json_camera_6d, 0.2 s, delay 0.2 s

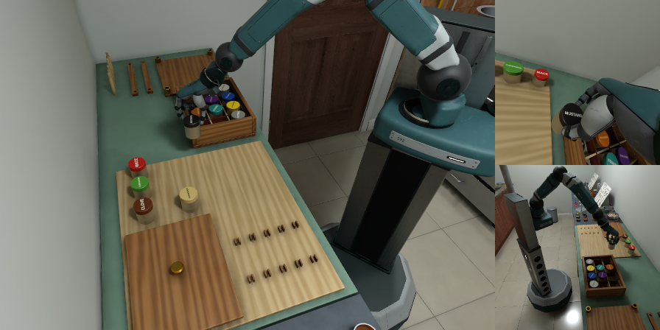R -173 -142 1008, -6 78 63, -95 -24 21, 30, tips 15 15 125, 15 77 125, 6 45 67. Base. Camera 767, 1 -72 -70
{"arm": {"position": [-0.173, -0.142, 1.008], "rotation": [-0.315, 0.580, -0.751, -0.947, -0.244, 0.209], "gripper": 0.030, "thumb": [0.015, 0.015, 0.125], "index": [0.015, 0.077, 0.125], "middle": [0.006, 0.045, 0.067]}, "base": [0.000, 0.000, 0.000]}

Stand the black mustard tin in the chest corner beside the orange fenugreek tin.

{"arm": {"position": [-0.160, -0.206, 1.075], "rotation": [-0.440, 0.545, -0.713, -0.895, -0.331, 0.299], "gripper": 0.015, "thumb": [0.015, 0.020, 0.124], "index": [0.015, 0.072, 0.125], "middle": [0.006, 0.045, 0.067]}, "base": [0.000, 0.000, 0.000]}
